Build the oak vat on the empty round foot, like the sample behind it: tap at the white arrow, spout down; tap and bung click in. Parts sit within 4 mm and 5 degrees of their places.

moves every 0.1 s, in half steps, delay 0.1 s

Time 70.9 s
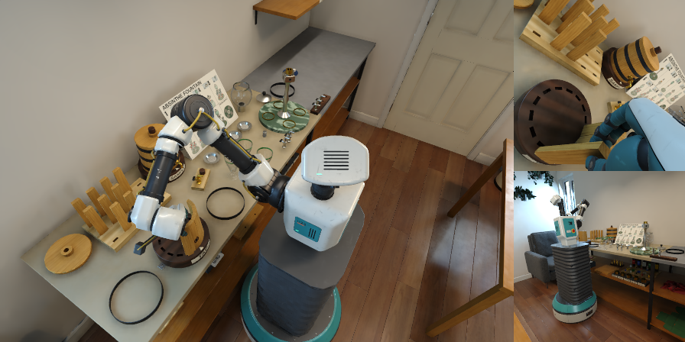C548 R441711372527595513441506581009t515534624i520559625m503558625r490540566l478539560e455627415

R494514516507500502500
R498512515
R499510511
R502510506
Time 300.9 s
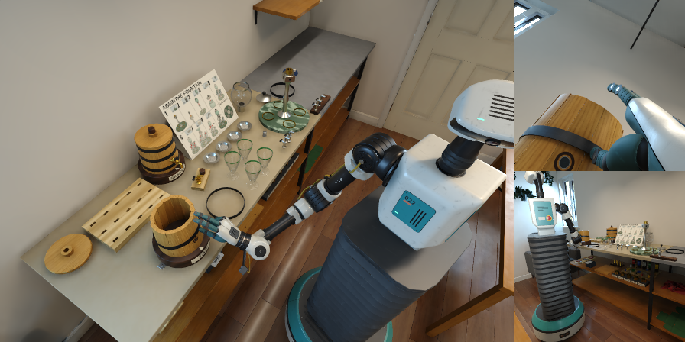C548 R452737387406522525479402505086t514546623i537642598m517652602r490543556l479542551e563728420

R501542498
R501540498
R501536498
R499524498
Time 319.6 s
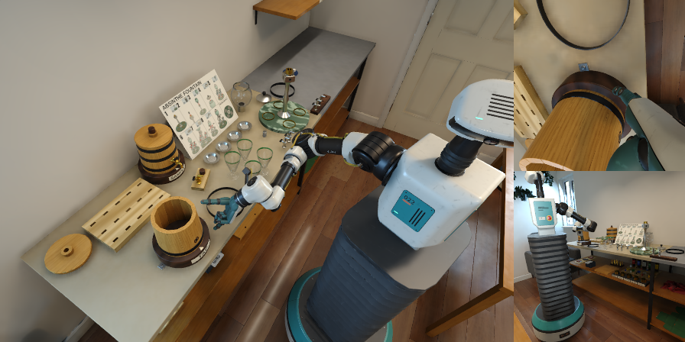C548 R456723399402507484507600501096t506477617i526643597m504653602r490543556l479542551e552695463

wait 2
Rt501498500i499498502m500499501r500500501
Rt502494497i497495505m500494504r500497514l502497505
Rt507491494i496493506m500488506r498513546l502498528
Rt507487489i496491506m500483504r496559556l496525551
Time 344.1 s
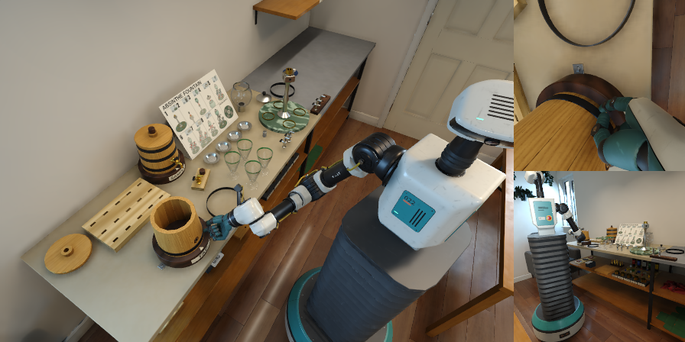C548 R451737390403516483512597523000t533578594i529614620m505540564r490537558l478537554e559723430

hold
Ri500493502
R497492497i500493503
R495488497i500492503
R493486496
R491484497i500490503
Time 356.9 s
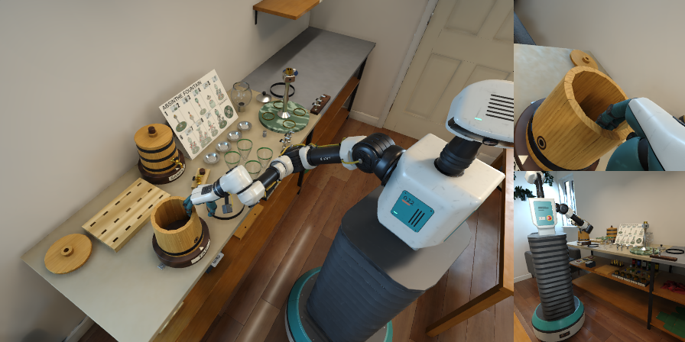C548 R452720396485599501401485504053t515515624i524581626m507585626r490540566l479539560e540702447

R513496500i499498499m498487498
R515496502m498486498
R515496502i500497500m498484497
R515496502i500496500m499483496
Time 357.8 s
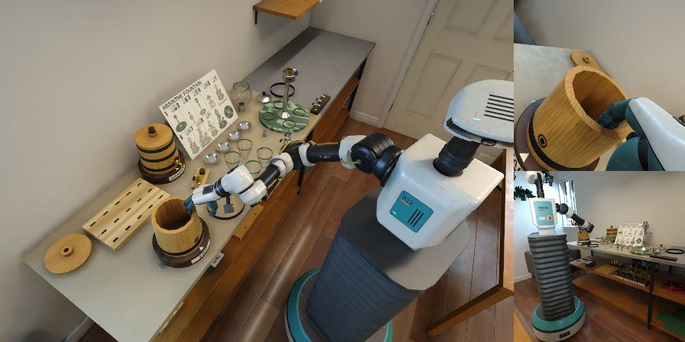C548 R453720396485599501401485504055t515515624i524582625m507587626r490540566l479539560e541699450

R498496499m498474493
R493496496m498475493
R491498497
R488496495m499480493
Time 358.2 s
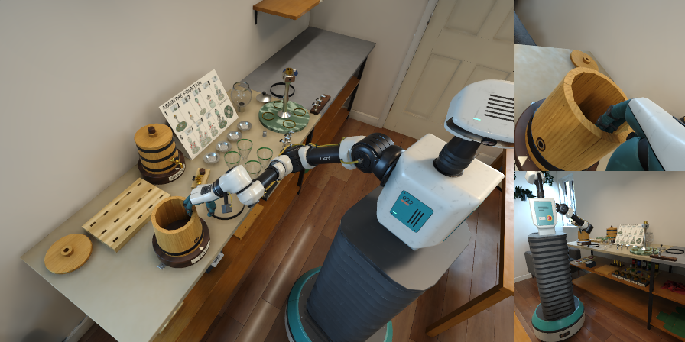C548 R451720395485599501401485504047t515515624i523575625m506578625r490540566l479539560e540703446

R488496495i501503500
Ri501504500m500487495
Ri501504500m500491497
Ri500502500m500495498
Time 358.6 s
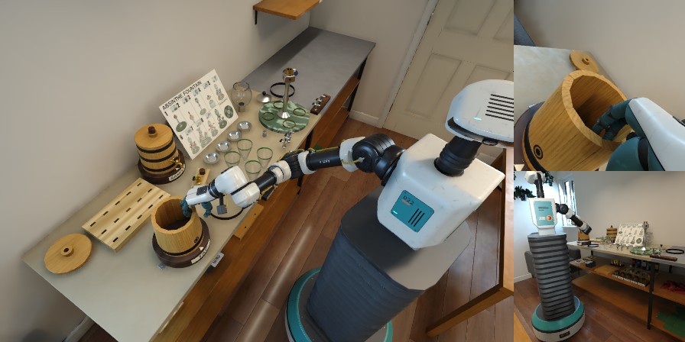C548 R449720395485599501401485505043t515515624i524578625m505569622r490540566l479539560e539705442

Rm500497499
R503494497t500496500i500504500m501502500
R497488497t500495500m501505501
R490480495i500504500m501506501
R491466497m500509502
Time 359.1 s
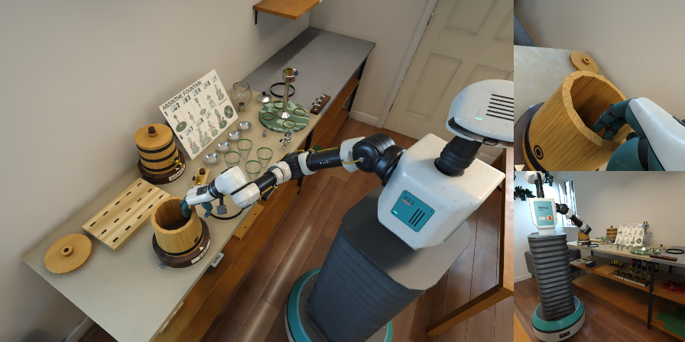C548 R448719395485599501401485505050t515512624i524582625m506572623r490540566l479539560e538705441

R498456499i500501500m500509502
R502454499
R504462499
R506476498
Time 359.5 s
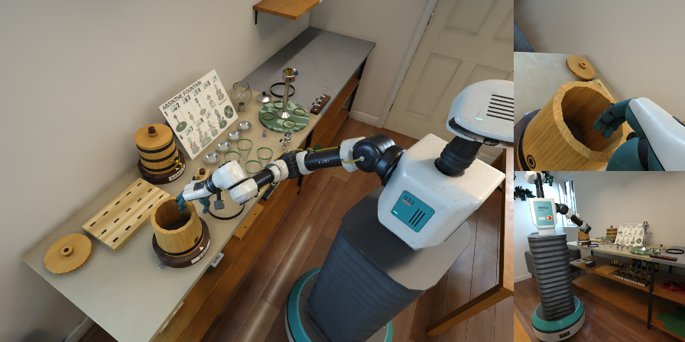C548 R447711395485599501401485505058t515510624i524583625m506583625r490540566l479539560e534702440

R504488499
hold
hold
R516496510500508500500t500513500i500488500m500488500
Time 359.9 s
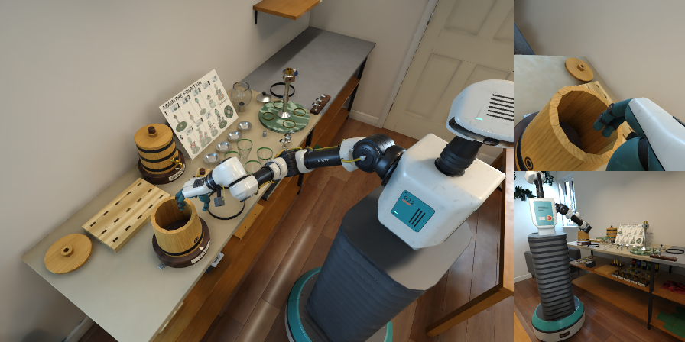C548 R447709395485599501401485505058t515510624i524583625m506583625r490540566l479539560e534701441

R532498522501518502500
R549514537501530502500t500512500i500488500m500488500
R559532545501536502500t500509500
R565552549502540501500t500502500i500494500m500495500
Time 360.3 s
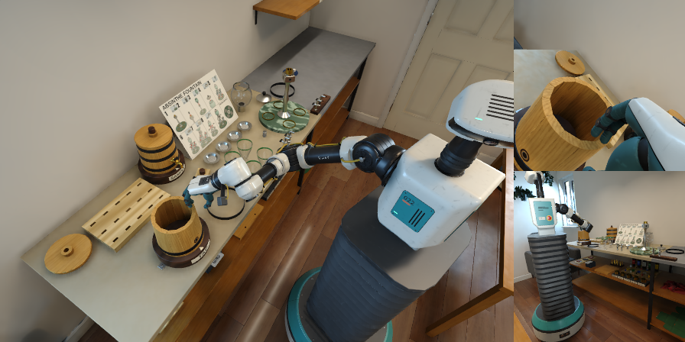C548 R452711399484599503403484516034t515522624i524572626m506571626r490540566l479539560e537698447

R565564549502542501500t500503500
R565572549501542502500t501504499i499497499m500497499
R565574549501542502500t502521494i498490497m500490496r500500498l500500498
R565574549502542501500t501506499i500496499m500496499r500500499l500500499
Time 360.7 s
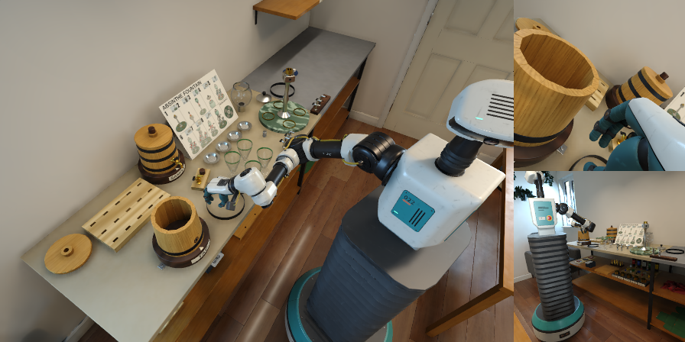C548 R467725411484598509413482546021t515529624i523565625m506565625r490540566l479539560e549699457

R563574548502540499500t501515495i499492498m500492497r500501498l500500498
R557570543502536499500t499490503i501506502m500506502r500500501l500500501
R549566537502532501500i501506502m500506502
R532554524502522501500
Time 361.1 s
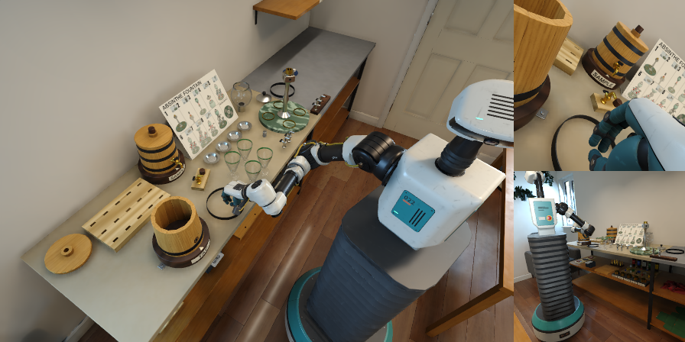C548 R479740421486598513429481568010t516536622i523562625m506562624r490540565l478539559e561709455

R519542513500512500500t500495501
R507522504500504500500
hold
hold
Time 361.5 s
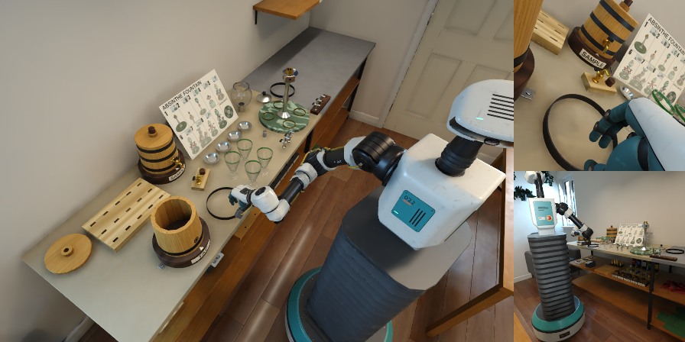C548 R483748424487598515435480573021t515529624i524565626m506565625r490540566l478539559e565712453

hold
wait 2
R499498496
hold
hold
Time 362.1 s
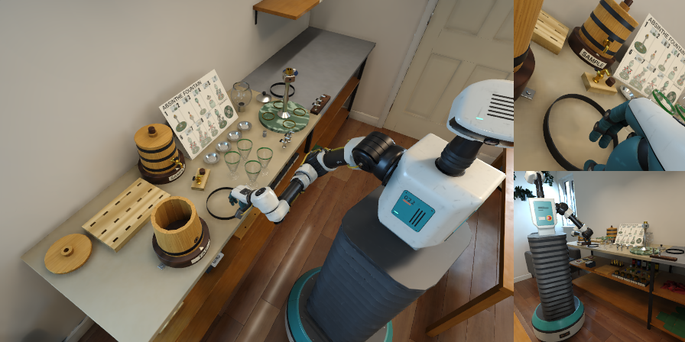C548 R483748424487598515435480573022t515528624i524565626m506565625r490540566l478539559e565713453

hold
R501518498
R501540498500502500500
R503554497
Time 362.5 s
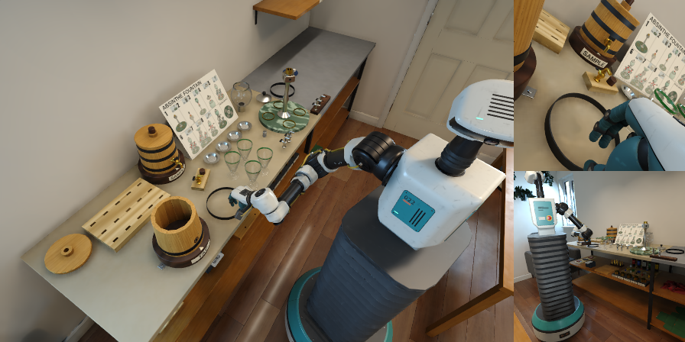C548 R483752424487598515435480573022t515528624i524565626m506565625r490540566l478539559e567715450

R501554498
R501546498
R501536498
R501518498
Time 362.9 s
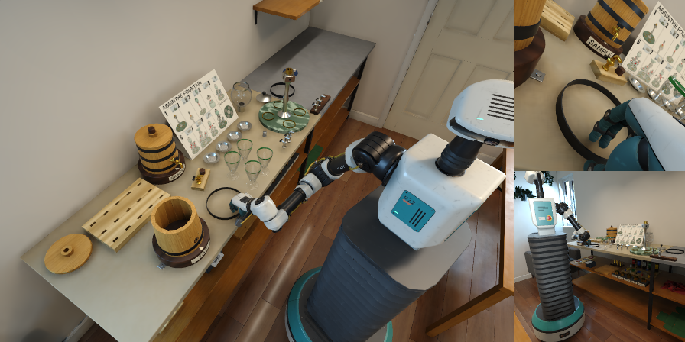C548 R483762424487598515435480574022t515528624i524565626m506565625r490540566l478539559e572720445

hold
hold
Rt500504500i500494499m500495500
R500500500i500494499
Rt500504500i500495500m500495500
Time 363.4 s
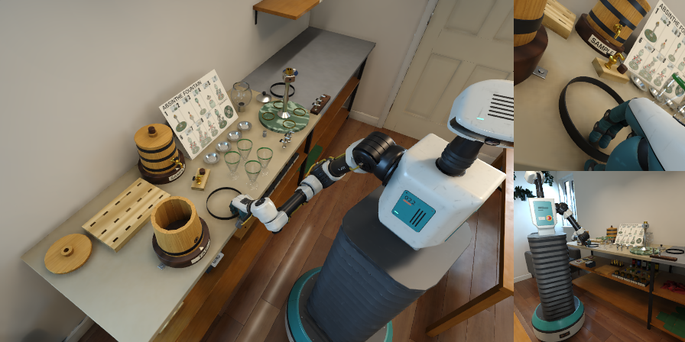C548 R483763424487598515435480574019t515530624i524564625m506564625r490540566l478539559e572720445

Rt500503500i500496500m500495500
Rt500503500i500496500m500495500
Rt500503500i500495500m500495500
Rt500503500i500496500m500495500
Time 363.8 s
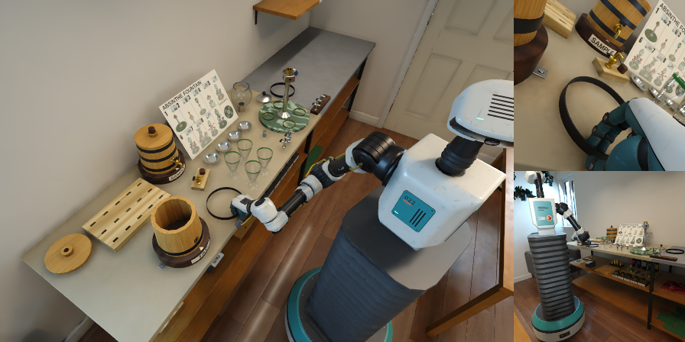C548 R483763424487598515435480574008t515534624i524557625m506557625r490540566l478539559e572720445

Rt500503500i500495500m500495500
Rt500503500i500496500m500496500
Rt501508497i499496498m500496497
Rt503528486i496487493m499487491r500501498l501500498
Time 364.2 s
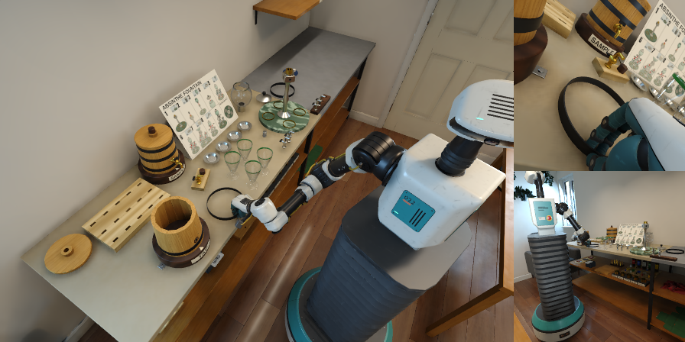C548 R483763424487598515435480574000t515537624i524553626m506552626r490540566l478539559e572720445

Rt507543472i494479488m498479485r500500497
Rt508545468i494477486m499477483l501501497
Ri494476486m501477484r500500497
Rt508543470m499476484r500500497l500500498
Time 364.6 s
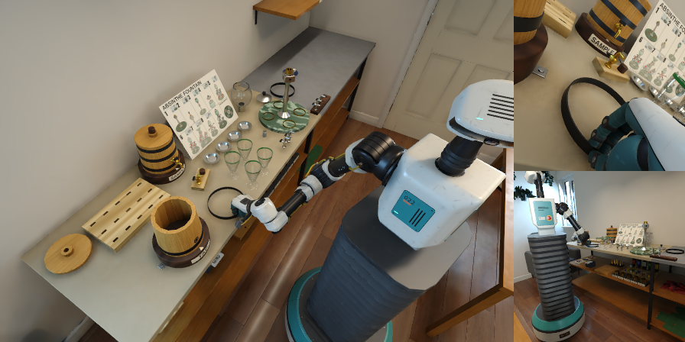C548 R483763424487598515435480574000t515541622i523552625m506552624r491540563l479540557e572720445

Ri494475485l500500498
Rr500500497l500500498
hold
Rr499501497l500501498
R499494498
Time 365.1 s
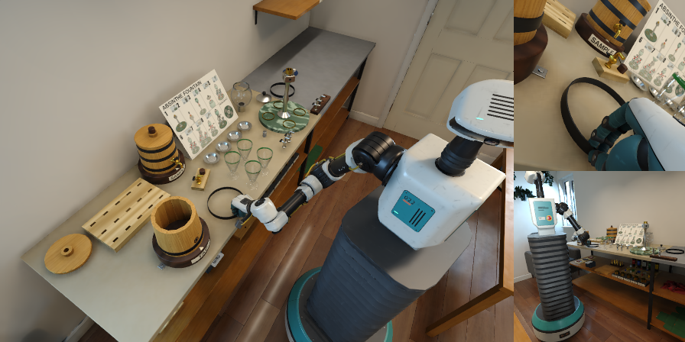C548 R483763424487598515435480574000t515541622i523552625m506551624r491540559l479540554e572720445

R499478498
R499458498r500501499l500501498
R495442497
R487430498
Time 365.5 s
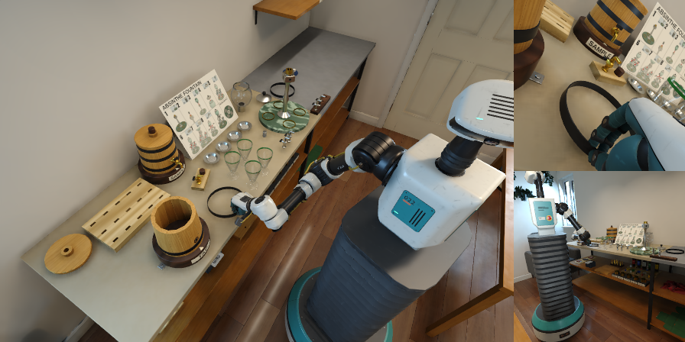C548 R483757424487598515435480574000t515541622i523552625m506551625r490542557l478542551e569717448

R470414499502498501500m498476483r500501499
R456404499502494501500
R447398497502494501500
R444398496503494503500
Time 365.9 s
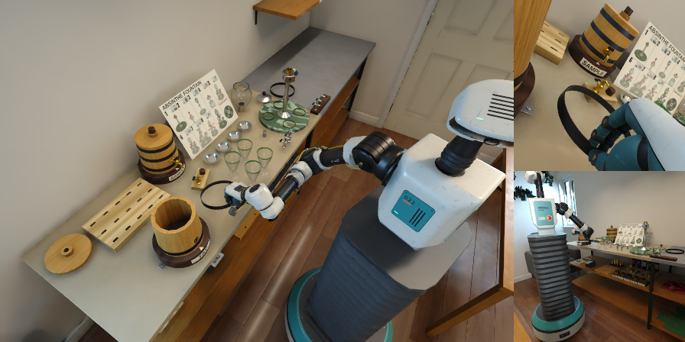C548 R476741424486598515434480572000t515542622i523552625m506552625r490542556l478542551e560710453

R446396495503494503500t507541471m498475482r500501500
R448396493503494503500
R447398489503494503500
R443406486503494503500
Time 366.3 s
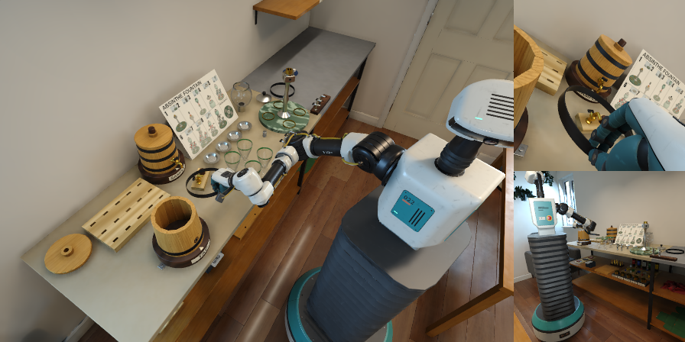C548 R463718423484597516431477568000t515542622i523552625m506552625r490543556l478542551e542693457

R437430477504492505500
R433456464504490507500
R438474446506486507500
R447478420506484507500
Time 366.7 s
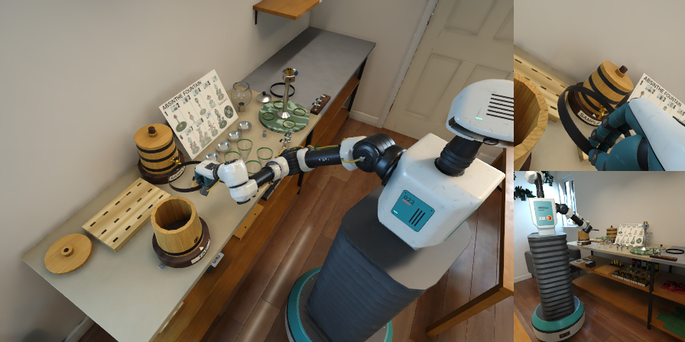C548 R451708419480597516428474564000t515542622i523552625m506552625r490543556l478542551e536701443

R466482400507484508500t506541472m498475481
R487484387507486508500
R506484388506486507500
R515486397504488507500
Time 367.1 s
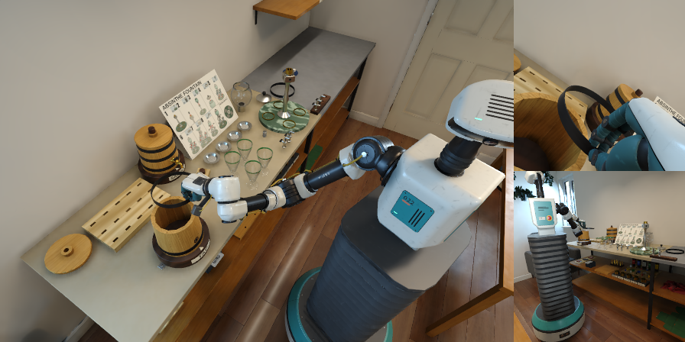C548 R445705398475595518422469555000t515542622i523552625m506552625r490543556l478542551e533712413

R518494413504490505500
R515504439503494503500
R509508462501496502500
R506506484
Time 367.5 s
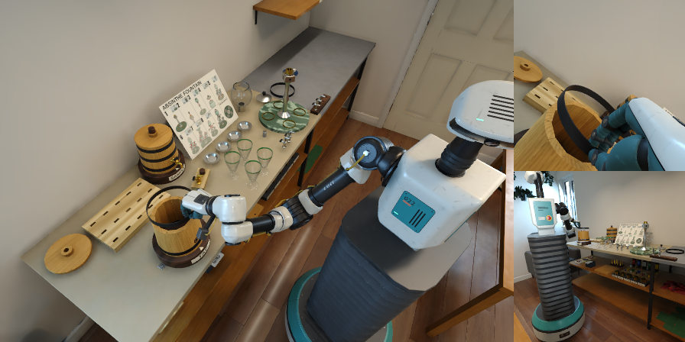C548 R447705382471594519420466549000t515542622i523552625m506552625r490543556l478542551e537715392

hold
R504496501
hold
R504498499501500504500t505540473
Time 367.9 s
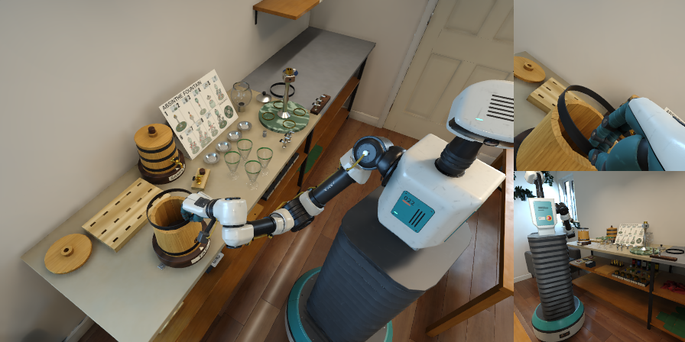C548 R447706381471594518420466549000t515542622i523552625m506552625r490543556l478542551e538716392

R504506499504498507500
R506512500509496510500
R506516500510496512500
R508516500510496514500
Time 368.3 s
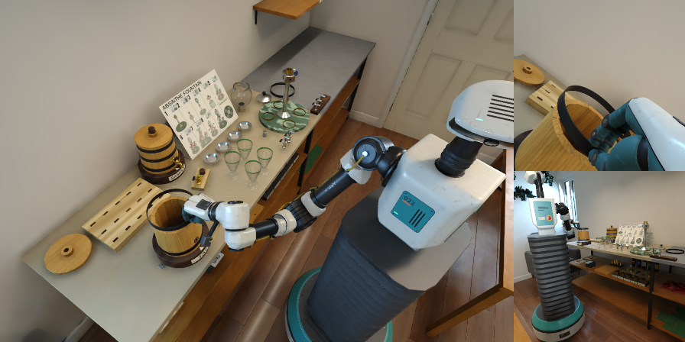C548 R448708381466591522421459546000t515542622i523552625m506552625r490543556l478542551e542719393

R506516498510496512500
R506514498507496508500
R504516499
R502514501
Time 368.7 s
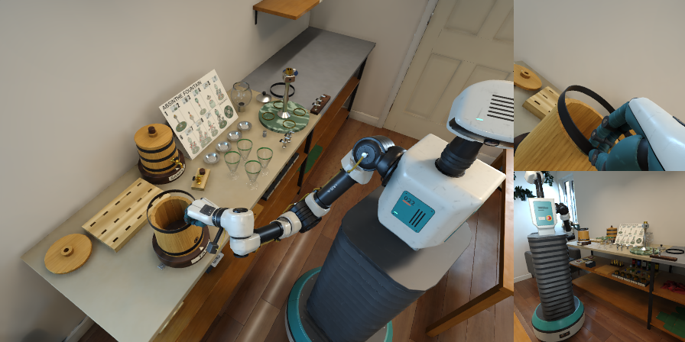C548 R448712381460588525422453542000t515542622i523552625m506552625r490543556l478542551e546722395

R499508502
R497502503500500500500
R495498504497500497500
R495496506495500491500
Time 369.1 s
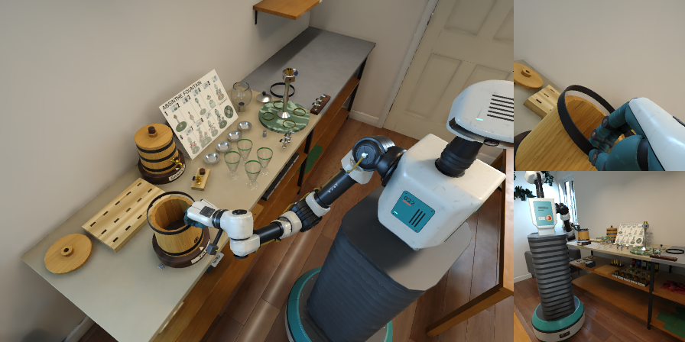C548 R447714382461589524422454542000t515542622i523552625m506552625r490543556l478542551e546721396

R495494506492500486500
R495494504491500484500t505540474m498474480
R495494504489500485500
R497494503492500486500
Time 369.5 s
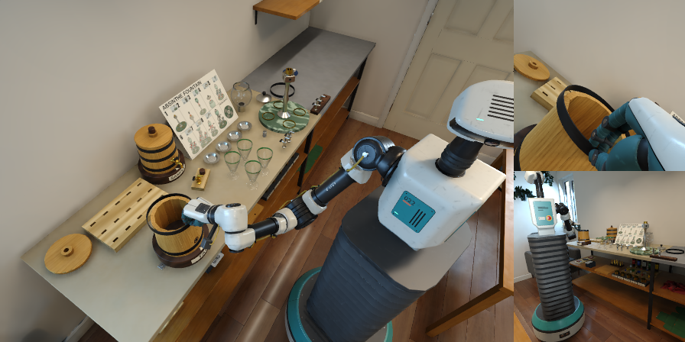C548 R446714382471594518417466545000t515542622i523552625m506552625r490543556l478542551e540718396

hold
hold
hold
R501496502
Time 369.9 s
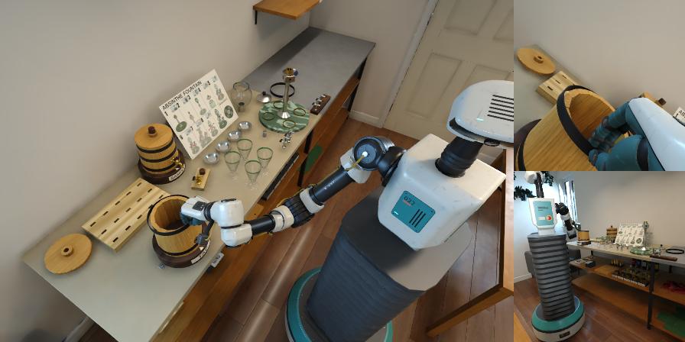C548 R445714383475595516416470545000t515542622i523552625m506552625r490543556l478542551e539717396

hold
R501496502
R501496502
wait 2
Rt500499500i501506500m501507499l501500500
Rt500499500i501511501m501511500
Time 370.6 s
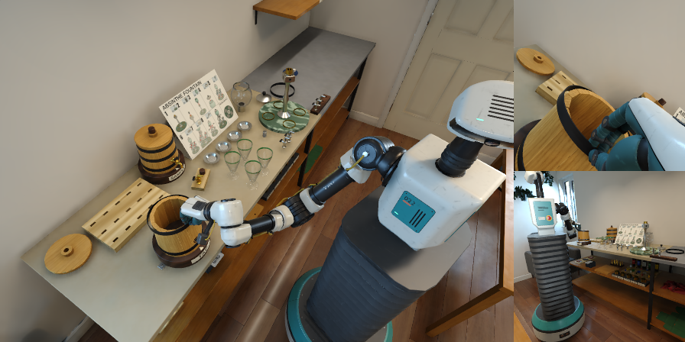C548 R445714383475595516416470545000t515542622i523553625m506553625r490543556l478542551e539717397

Rt500501500i502523504m502516503
Rt500501500i503523503m503523506
Ri504524501m503524505
Ri505522498m503524502
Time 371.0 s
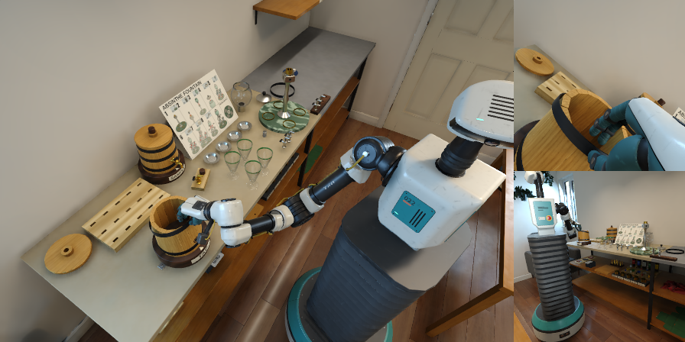C548 R445714383474595516416470545021t515540623i526577628m509575630r490543556l479542551e539717397

Ri505522496m503525499
Ri504520495m503525497
Ri503519493m502525494
Ri503517493m502524492
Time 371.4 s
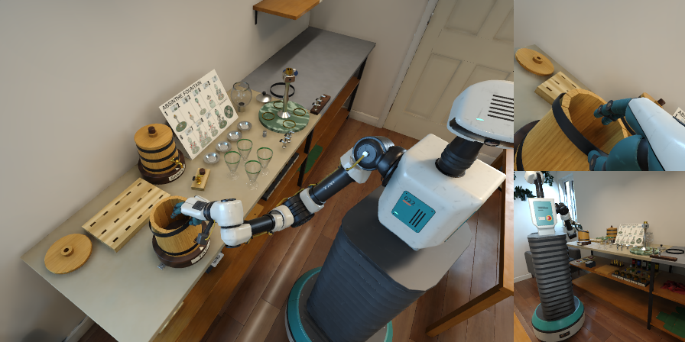C548 R445714383474595516416470545055t515540623i533608623m513612628r490543556l479542551e539717397

Ri503515492m502523489
Ri502513492m502522487
R502500499i501508494m501520486
R506508498501502502500i501508494m501514490
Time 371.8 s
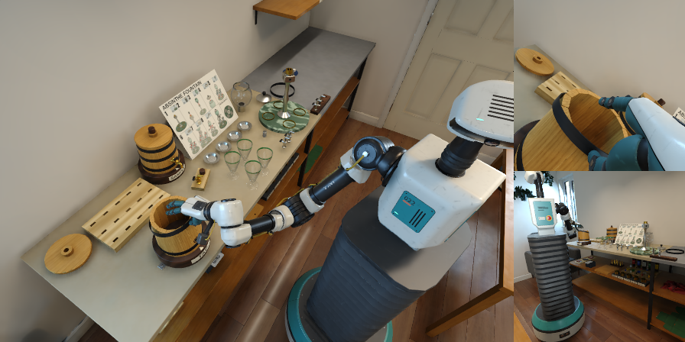C548 R445714383474595516416470545077t515540623i535624614m515641612r490543556l479542551e539717397

R508516498502502506500i502508493m500509492
R508516498503502510500i502508493
R506512498506502513500i501508493
R506506498507502515500i501508493m500501499
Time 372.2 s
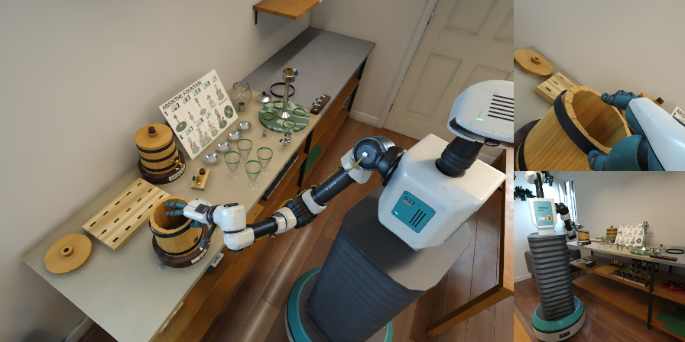C548 R446717383469593519419464546084t515540623i536629610m515650605r490543556l479542551e542720397

R506508498508500512500i501508493
R504506499506500513500i501507493
R504506499506502513500i501507492
R506506498506502513500
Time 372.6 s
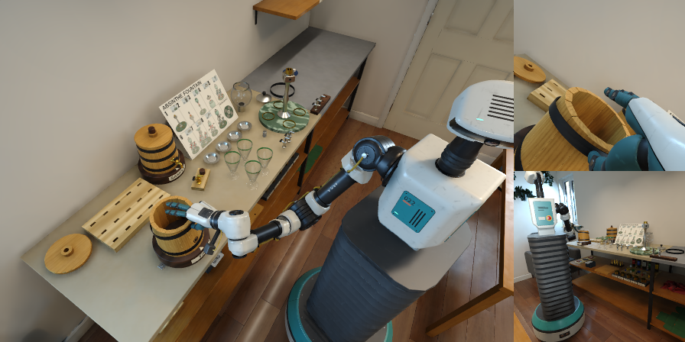C548 R446719382461589523423455545089t515540623i537637603m515651604r490543556l479542551e547722397

R506506498508500512500i501505493
R504506499508500512500
R504506499508500512500
R504506499506500513500
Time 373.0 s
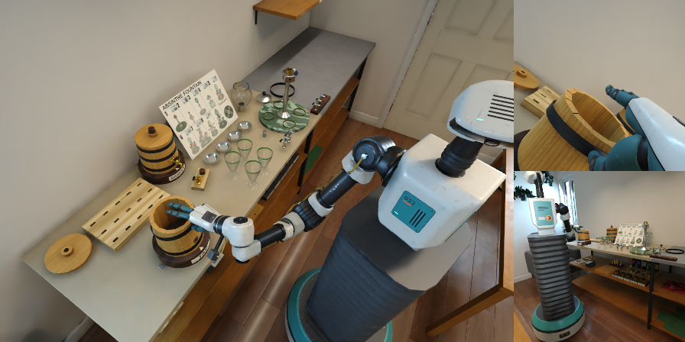C548 R447720382454584528427446542090t515540623i538640600m515651604r490543556l479542551e550724397

R506508498506500513500
R504508499507502515500
R503508497508502514500
R503508497508500512500
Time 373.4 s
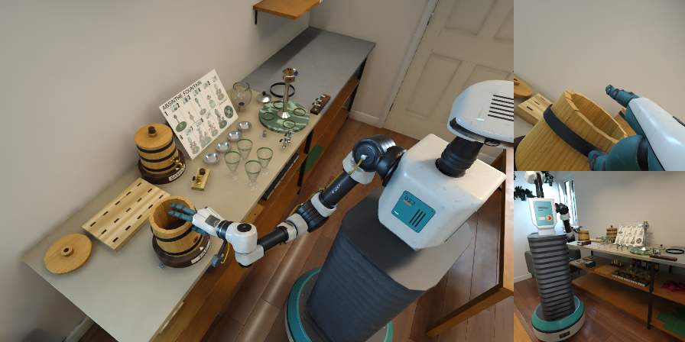C548 R447722382446578533433437540090t515540623i538640600m515651604r490543556l479542551e554726397

R504506499506500513500
R504506499506500513500
R504508499508500512500
R504508499508500512500
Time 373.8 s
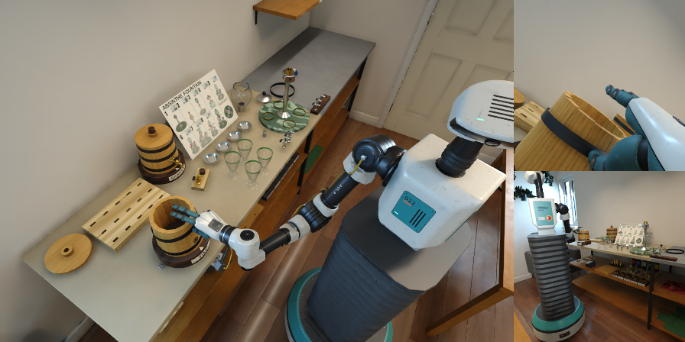C548 R447724382441572536438431537090t515540623i538640600m515651604r490543556l479542551e556727398

R504508499506500513500
R504508499506502513500
R504508499508502512500
R503508497508500512500
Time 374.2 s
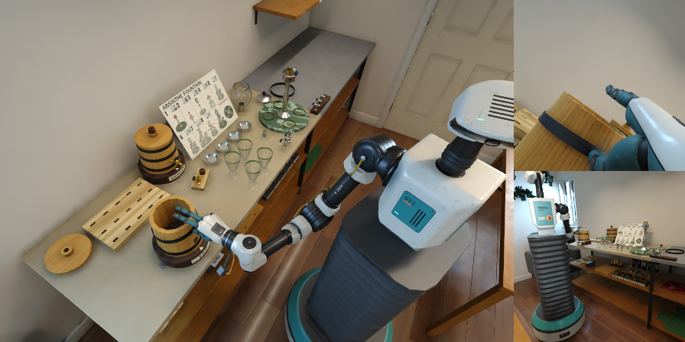C548 R448726382434564540446423533089t515541622i538640600m515651604r490543556l479542551e558728399

R503508497508500512500
R504508499506500513500
R502506499506500513500
R502508499508500512500
